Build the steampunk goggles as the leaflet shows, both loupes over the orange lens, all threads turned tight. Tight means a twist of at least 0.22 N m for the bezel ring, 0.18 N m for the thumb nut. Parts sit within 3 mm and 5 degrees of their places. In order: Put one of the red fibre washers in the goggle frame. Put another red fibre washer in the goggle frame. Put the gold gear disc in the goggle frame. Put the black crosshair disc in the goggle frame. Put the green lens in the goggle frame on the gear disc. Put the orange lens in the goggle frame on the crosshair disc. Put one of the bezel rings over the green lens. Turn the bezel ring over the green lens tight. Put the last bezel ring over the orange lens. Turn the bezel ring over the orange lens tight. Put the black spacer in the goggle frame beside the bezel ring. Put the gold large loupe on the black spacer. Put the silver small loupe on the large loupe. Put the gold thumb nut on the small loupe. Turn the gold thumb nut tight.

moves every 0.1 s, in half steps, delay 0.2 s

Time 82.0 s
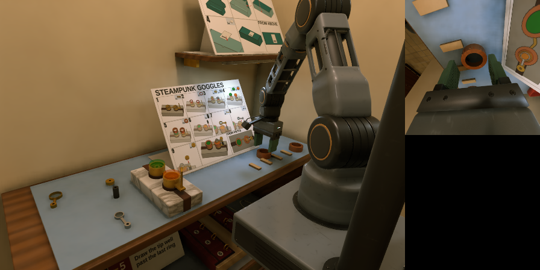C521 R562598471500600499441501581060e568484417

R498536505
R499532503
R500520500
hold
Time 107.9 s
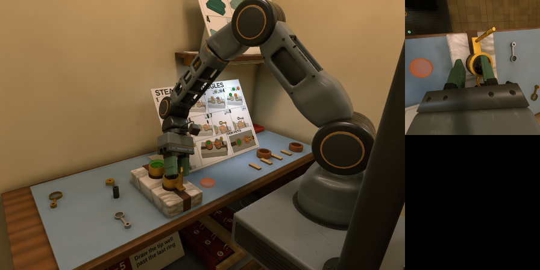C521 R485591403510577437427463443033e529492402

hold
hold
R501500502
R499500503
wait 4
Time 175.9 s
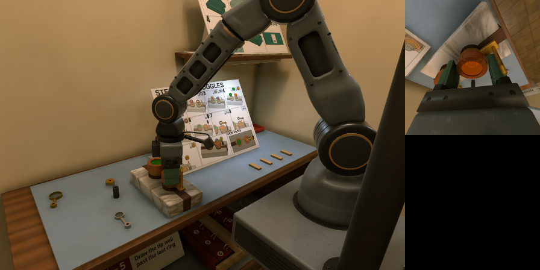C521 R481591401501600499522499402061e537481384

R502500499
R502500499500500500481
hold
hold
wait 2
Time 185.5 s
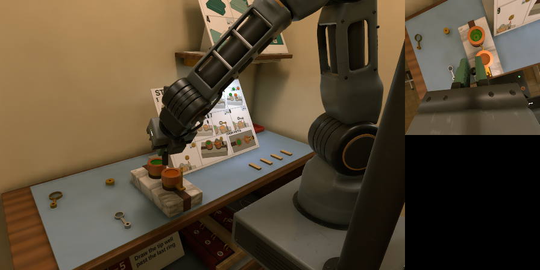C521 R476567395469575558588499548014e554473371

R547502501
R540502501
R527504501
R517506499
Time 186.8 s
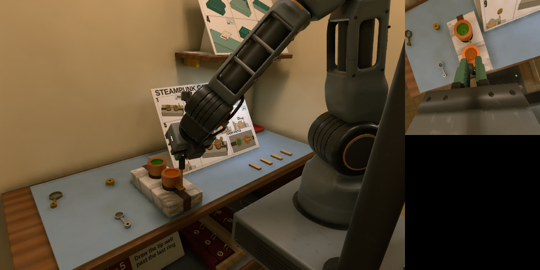C521 R487570395469575558588499548014e561472371

R500514500
R501508502
hold
R501508502
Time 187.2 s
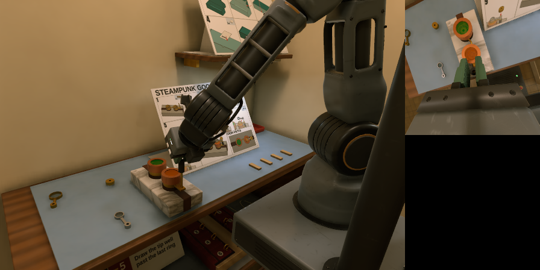C521 R487572395468575558588500548014e559472371

R501508502499500498500
hold
hold
R500514500
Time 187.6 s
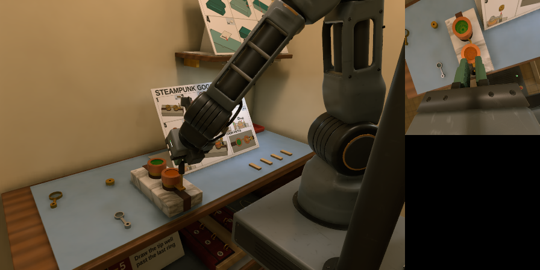C521 R487573395469575558588499548014e558472371

R500530500
R500538500
R500538500
R500534500
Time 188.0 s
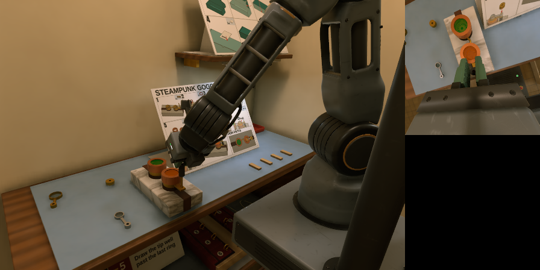C521 R487577395469575558588499548014e553473370

R500530500
R500518500
hold
hold
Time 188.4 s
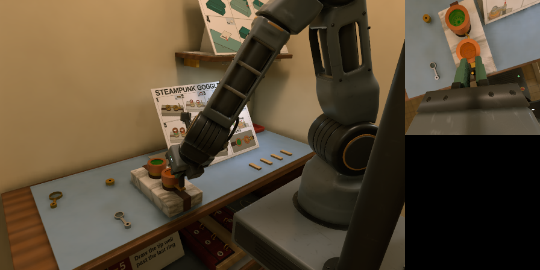C521 R487584395469575558588499548014e548475370

R500502500500500500511
hold
hold
hold
R500500500
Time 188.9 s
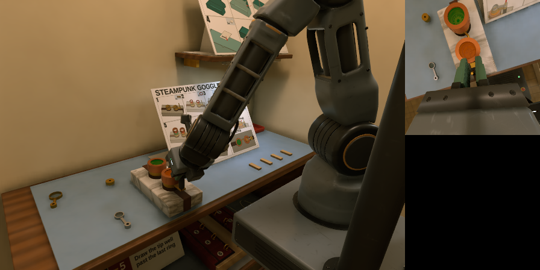C521 R487584395469575558588499548020e547475370

hold
R500492500
R500462500
R494434501
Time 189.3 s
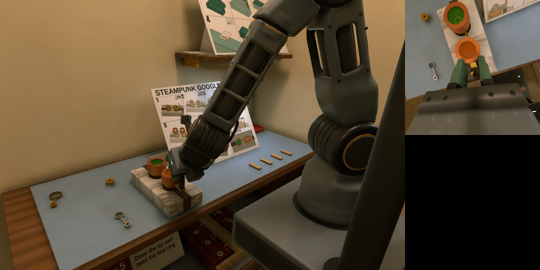C521 R487584395469575558588499548025e548475370

R453438499502502499500
R407464498505506496500
R376496497504508494500
R370518493503508497500
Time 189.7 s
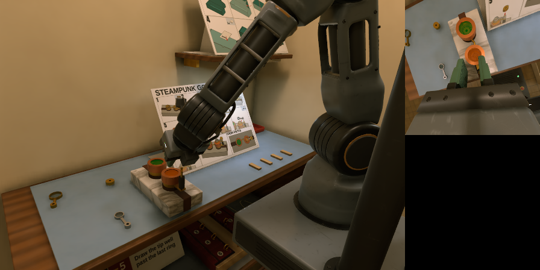C521 R477573395470575560588498547025e550474370

R370534493502508499500
R369542492500506500500
R371546493499506498500
R373544492499506498500
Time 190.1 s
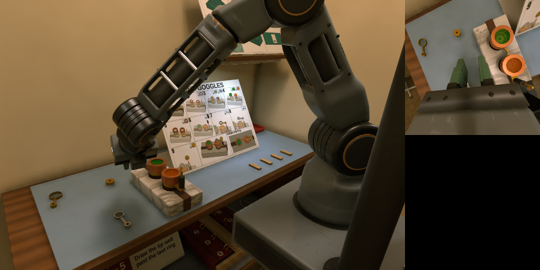C521 R450578394476575562591495541025e526487368

R376544493497506497500
R380540491495506498500
R394536493491504500500
R404530493490500502500
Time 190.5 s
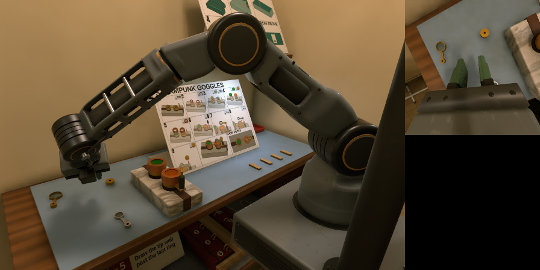C521 R424587393481577561593493537025e507508367

R416528494489498505500
R435534497489498505500
R454540497491498504500
R476536500495498502500
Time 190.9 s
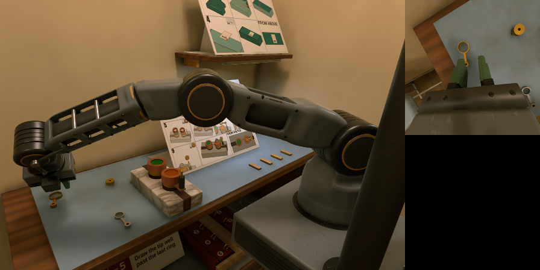C521 R406593391480581555593497537025e498532368

R491526500
R498514501
R500508500
hold
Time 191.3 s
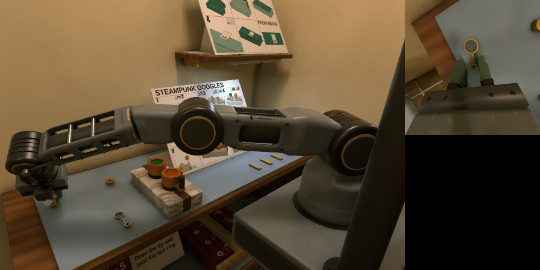C521 R403599391479582553593499538025e496541368

hold
hold
R498502501
R498512505
R496524511500502500500
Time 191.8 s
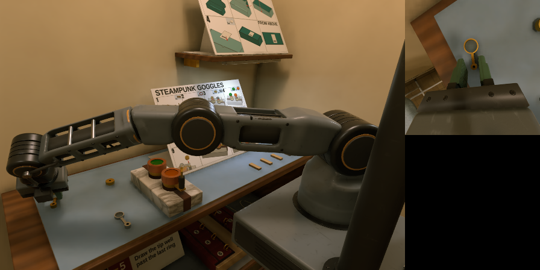C521 R403600391479582553593499538025e496542368

R498526510
R500522504
hold
R500504500
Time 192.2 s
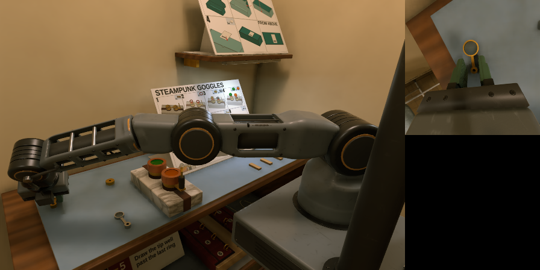C521 R402604393479582553593499537025e496547369

hold
hold
R500500500500500500483
hold
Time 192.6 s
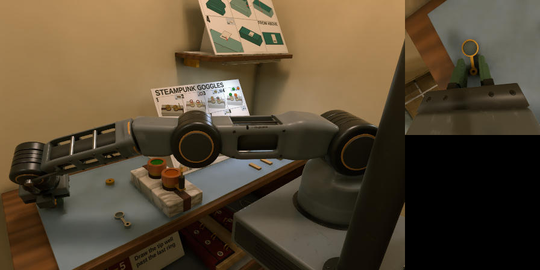C521 R402605393479582553593499537025e496548369

hold
hold
hold
hold
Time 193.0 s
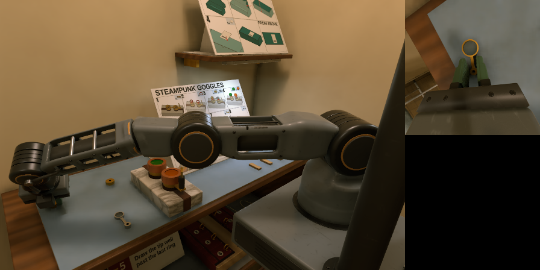C521 R402605393479582553593499537014e496548369

R500498500
R500486500
R503472501
R518462501504500500500
R536458501510498498500
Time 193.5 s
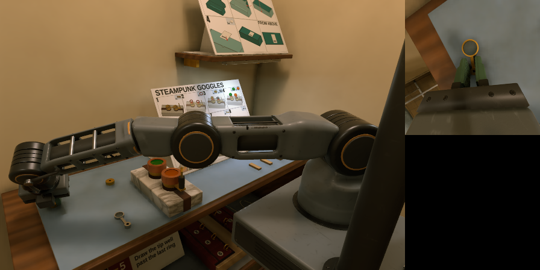C521 R402603393479582553593499537014e496545369

R551456501512496497500
R567458502509494496500
R582464502509492496500
R596462503508490499500
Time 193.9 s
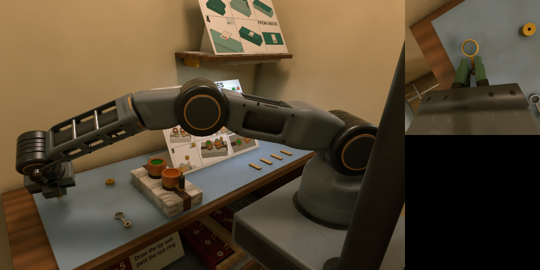C521 R410595393479579558592496539014e501522368

R606454502504488500500
R615450502501486502500
R622450502498484501500
R623454501496484500500
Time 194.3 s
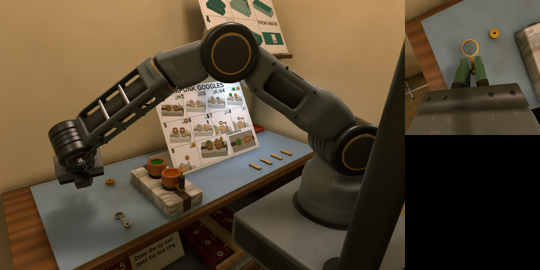C521 R431586393474576559588494547014e516497368

R622452502494486496500
R619454501491486495500
R613456501489486496500
R597466502489488496500
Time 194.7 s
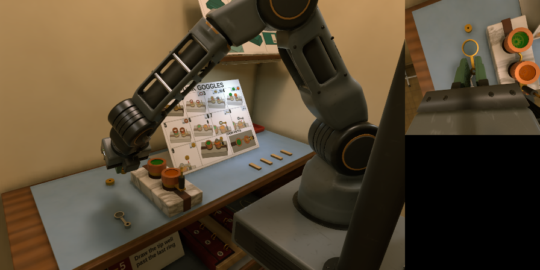C521 R456576393467578553582496557014e539479370

R574484499492490497500
R548502498495494498500
R521516502
R503518503497500499500
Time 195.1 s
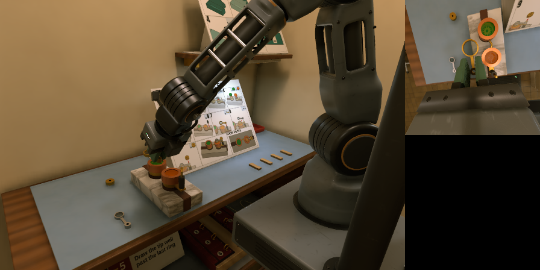C521 R475570392464582545577499564014e556473372

R498514501
R500506500
hold
hold
